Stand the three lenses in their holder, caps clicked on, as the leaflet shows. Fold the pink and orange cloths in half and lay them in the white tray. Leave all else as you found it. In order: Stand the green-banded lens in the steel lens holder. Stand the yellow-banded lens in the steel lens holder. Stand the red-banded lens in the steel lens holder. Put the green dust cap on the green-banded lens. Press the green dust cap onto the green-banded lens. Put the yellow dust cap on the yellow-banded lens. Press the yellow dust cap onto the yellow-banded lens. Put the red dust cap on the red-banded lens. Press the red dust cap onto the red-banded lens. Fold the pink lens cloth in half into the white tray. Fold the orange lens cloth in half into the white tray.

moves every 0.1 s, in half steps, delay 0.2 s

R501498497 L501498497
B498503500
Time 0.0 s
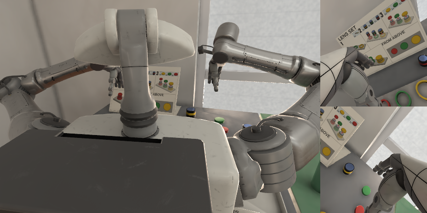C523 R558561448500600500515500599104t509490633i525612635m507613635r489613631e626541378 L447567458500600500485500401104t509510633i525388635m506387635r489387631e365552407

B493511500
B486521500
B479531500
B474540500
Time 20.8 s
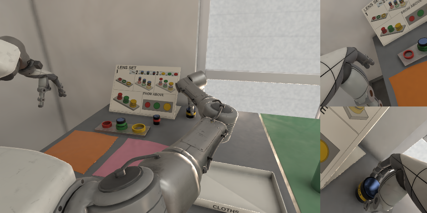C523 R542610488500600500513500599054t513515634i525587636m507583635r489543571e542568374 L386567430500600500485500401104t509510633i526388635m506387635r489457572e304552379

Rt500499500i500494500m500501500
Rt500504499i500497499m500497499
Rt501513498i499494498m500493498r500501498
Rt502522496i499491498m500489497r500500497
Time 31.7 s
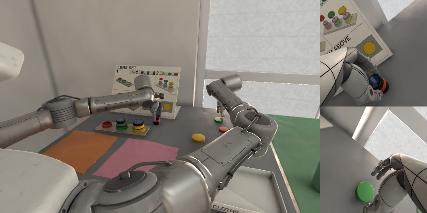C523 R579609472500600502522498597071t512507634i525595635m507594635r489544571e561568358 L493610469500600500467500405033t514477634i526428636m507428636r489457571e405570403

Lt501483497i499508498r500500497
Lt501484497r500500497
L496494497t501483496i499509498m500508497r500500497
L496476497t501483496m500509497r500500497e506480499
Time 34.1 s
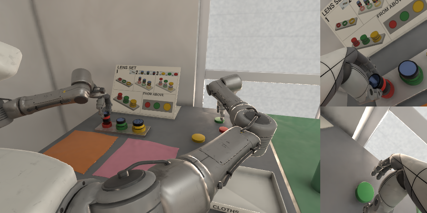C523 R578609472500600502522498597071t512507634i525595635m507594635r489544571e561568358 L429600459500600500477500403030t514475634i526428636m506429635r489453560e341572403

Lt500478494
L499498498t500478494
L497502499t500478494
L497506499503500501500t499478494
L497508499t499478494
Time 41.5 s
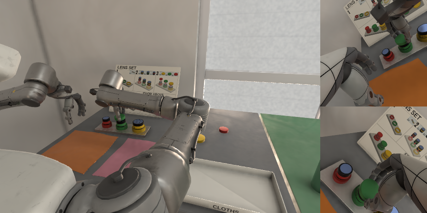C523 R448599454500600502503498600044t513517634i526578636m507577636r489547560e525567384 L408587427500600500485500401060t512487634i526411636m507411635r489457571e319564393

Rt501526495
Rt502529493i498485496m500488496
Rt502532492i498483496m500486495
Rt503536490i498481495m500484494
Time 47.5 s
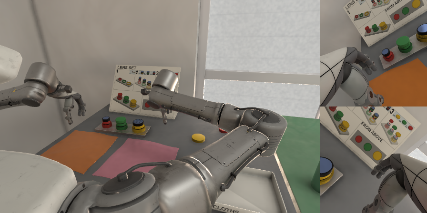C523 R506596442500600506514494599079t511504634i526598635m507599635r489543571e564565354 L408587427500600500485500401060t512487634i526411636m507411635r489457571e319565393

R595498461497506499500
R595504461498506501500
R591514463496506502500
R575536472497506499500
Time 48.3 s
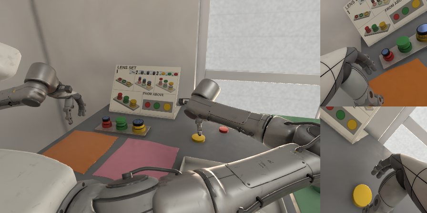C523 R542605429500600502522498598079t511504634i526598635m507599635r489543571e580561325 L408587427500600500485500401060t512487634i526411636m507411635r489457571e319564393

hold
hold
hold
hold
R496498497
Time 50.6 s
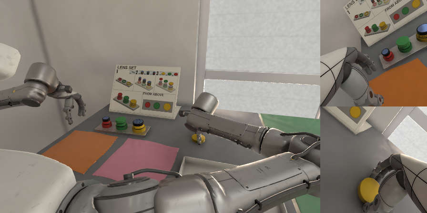C523 R542616430500600501523499597056t512510634i526582636m507582635r489543571e580567325 L408587427500600500485500401060t512487634i526411636m507411635r489457571e319564393

Rt502523498i499491498m500492497r500501497
Rt503536494i498485497m499487496r500500497
Rt503539492i498485497m499486496r500500497
Rt503539492i498484497m499485496r500500497
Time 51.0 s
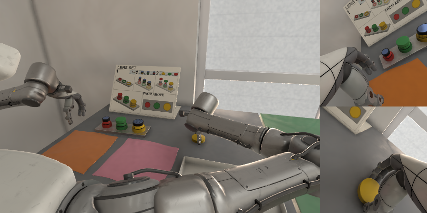C523 R541616430500600501523499597053t512510634i526580635m507579634r489544570e580567325 L408587427500600500485500401060t512487634i526411636m507411635r489457571e319564393

R500498500t503539492i499483497r500500497
R498482501t503538492i499483496m500484495r500500497
R492460502502500499500t503538492r500501497e497480508
R473438505502498499500t503537492r500501497
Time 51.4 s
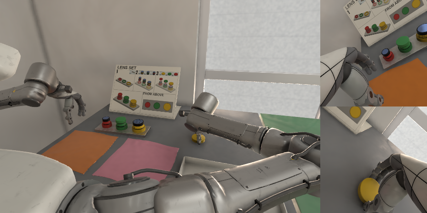C523 R541616430500600501523499597052t512512634i526580636m506580635r489544566e579567325 L408587427500600500485500401060t512487634i526411636m507411635r489457571e319564393

R452430507t503538492r500501497
R427444516500494500500t503538492
R410466523500492500500t503538492r500501498
R402480524500492500500t503538492
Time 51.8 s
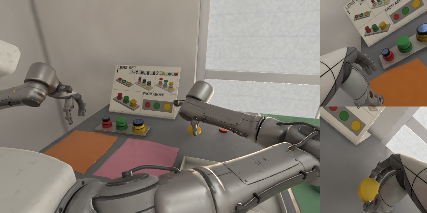C523 R535604431500600502522498598051t512512634i526580635m506580635r489545562e578563329 L408587427500600500485500401060t512487634i526411636m507411635r489457571e319564393

R399484524500492500500t503538492r500502499e459508576 Le501502502
R398486522500492500500t503538492e453506579
R398486522500490500500t503538492e450508576
R399486524500490500500t502538492e446504574
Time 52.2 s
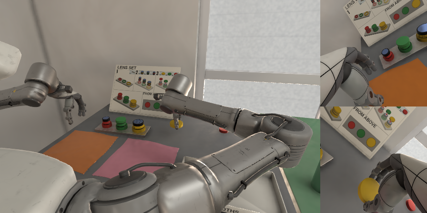C523 R514600437500600502516498599051t512512634i526580635m506580635r489546560e571564343 L408587427500600500485500401060t512487634i526411636m507411635r489457571e319564393

R399488524501492502500t502538492
R401486523503492501500t502538492
R403486522502492499500t502538492
R406488523500492500500t502538492
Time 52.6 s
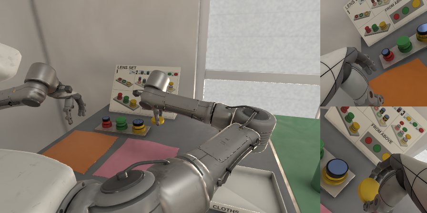C523 R492598442500600502509498600051t512512634i526580635m506580635r489547560e560565359 L408587427500600500485500401060t512487634i526411636m507411635r489457571e319564393

R414492521501492502500t502538492
R441506513t502537492
R471520504t502537492
R491516500500498500500t502538492
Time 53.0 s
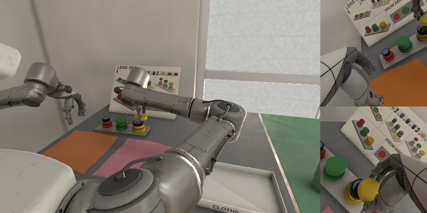C523 R473596447500600502503498600051t512512634i527580635m506580635r489547560e547566371 L408587427500600500485500401060t512487634i526411636m507411635r489457571e319564393

Rt502538492
Rt502538492
Rt502538492
Rt502538492
Rt502538492
Rt502537492
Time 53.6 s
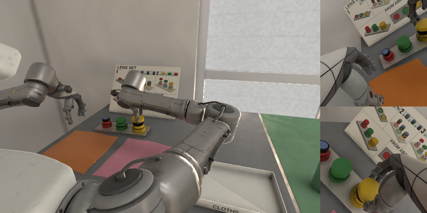C523 R471599448500600502503498600051t512512634i527580635m506580635r489547560e544568373 L408587427500600500485500401060t512487634i526411636m507411635r489457571e319564393

R503500496t502537492
Rt502538492
Rt502538492
Rt502538492
Rt502537492i497482496
R500500500t502537492
R498506505498500496500t502538492
R498510505t502538492m500484495
R498512501t502537492
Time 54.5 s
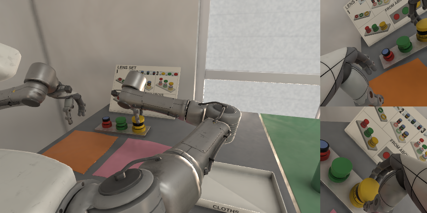C523 R471599448500600502503498600052t512512634i526580635m506580635r489547560e544568373 L408587427500600500485500401060t512487634i526411636m507411635r489457571e319564393

R501510497t502537492
R501510497t502537492e498504501
R501510497t501537492e498504501
R500510500t501537492e498504501
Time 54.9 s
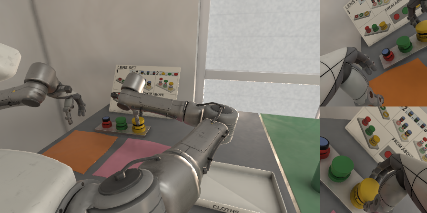C523 R471602449502600501503499600052t512512634i526580635m507580635r489547560e543569374 L408587427500600500485500401060t512487634i526411636m507411635r489457571e319564393

R499508498t501537492
R501506497t501538492
Rt501537492
Rt501537492
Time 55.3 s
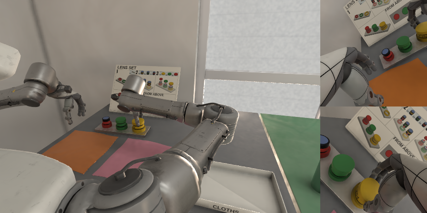C523 R471604449502600501503499600051t512512634i526580635m507580635r489547560e543569374 L408587427500600500485500401060t512487634i526411636m507411635r489457571e319564393

Rt501537492
R502504499t500519498i499491499m500492498
R502500499t500501500i500499500m500499500
R501498497t500499500i500501500m500501500
R501498497
R501496497t500501500i500501500m500501500
R501494497t500500499i500501500m500501500
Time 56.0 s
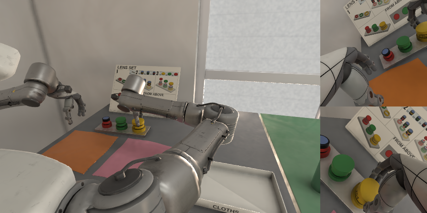C523 R471603449502600501503499600055t512510634i526581636m507581635r489547560e543569374 L408587427500600500485500401060t512487634i526411636m507411635r489457571e319564393

R501482497t499497500i500505500m500505500
R502464499503500501500t499495500i499512500m500511500r500498505
R501460511507500501500m500511500
R502472533512500501500t500499500i500507500r500499506
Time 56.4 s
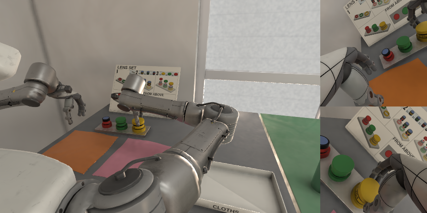C523 R471602449502600501503499600058t512509633i526583636m507583635r489547560e543568374 L408587427500600500485500401060t512487634i526411636m507411635r489457571e319564393

R504492546513500502500t500502500r500499506
R504508541510500502500t500503500r500499505
R502516526r500499504
R501516511r500499502
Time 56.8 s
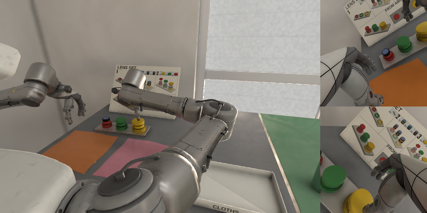C523 R471597455501600507503493600072t511506634i526594636m507594635r489545567e542567375 L408587427500600500485500401060t512487634i526411636m507411635r489457571e319564393

R502518499
R501522497
R501528497t500501500
R500532500
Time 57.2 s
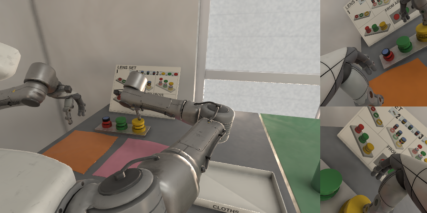C523 R472599459501600509503491600070t512507634i526594636m507594635r489543571e541569375 L408587427500600500485500401060t512487634i526411636m507411635r489457571e319564393

R502534499
Rt500501501
R502524499
R500510500t500500502
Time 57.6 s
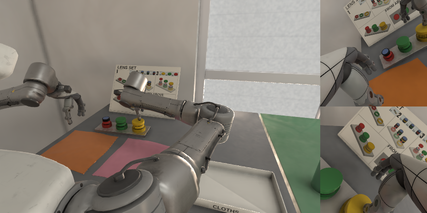C523 R472600459500600508502492600069t512508633i526594636m507594635r489543571e541569376 L408587426500600500485500401060t512487634i526411636m507411635r489457571e319564393

R502496499e504498498
R501480497e504492498
R500474496e502490499
R499480494
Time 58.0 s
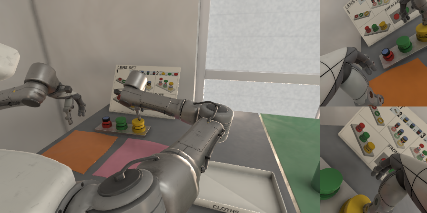C523 R472599459500600507502493600070t512508634i526594636m507594635r489543571e540568376 L408587427500600500485500401060t512487634i526411636m507411635r489457571e319564393

Rt500500499
hold
R502500499
hold
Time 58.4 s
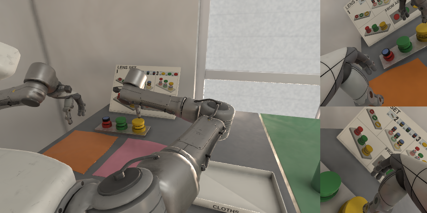C523 R471596459501600509503491600069t512509635i526594636m507594635r489543571e541567376 L408587427500600500485500401060t512487634i526411636m507411635r489457571e319564392

R505498497t500501500i500499500m500498500 L497498499
R522498495500502500500i500501500m500500501 L482498500
R544500493t500507500i500498500m500497500r500500499 L461498503
R570502488500504500500t500501500i500499500m500499500r499500500 L441498504
